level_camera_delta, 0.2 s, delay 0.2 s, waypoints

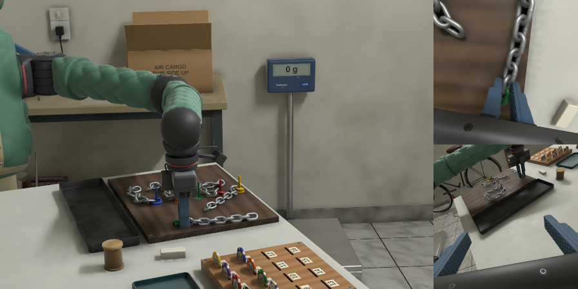R -594 430 1587, 92 39 -6, -9 7 -99, 110. L -84 604 1441, 0 100 0, 16 0 -99, 13. Camera 617, -1 29 96, 100 2 0

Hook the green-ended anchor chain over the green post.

R500500500500500500500 L499497499500500500487
